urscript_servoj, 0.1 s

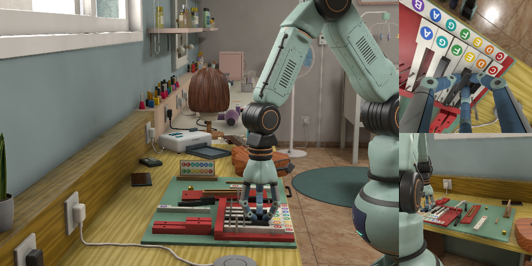R joints -28 20 123 -8 28 -55, 326 196 51, 0 2 -100, 1 100 2, 18, tips 0 -18 146, 14 8 146, -14 8 146. Torso joints 196. Base. Camera 371 1483 521, 8 -98 -20, -100 -8 -1
servoj([-0.4928, 0.3466, 2.1440, -0.1376, 0.4847, -0.9569])
rq_move(223)
set_thumb([0.000, -0.018, 0.146])
set_index([0.014, 0.008, 0.146])
set_middle([-0.014, 0.008, 0.146])
set_torso([0.196])
set_base([0.000, 0.000, 0.0000])

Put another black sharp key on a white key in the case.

rq_move(221)
set_thumb([0.000, -0.018, 0.147])
set_index([0.015, 0.008, 0.147])
set_middle([-0.014, 0.008, 0.147])
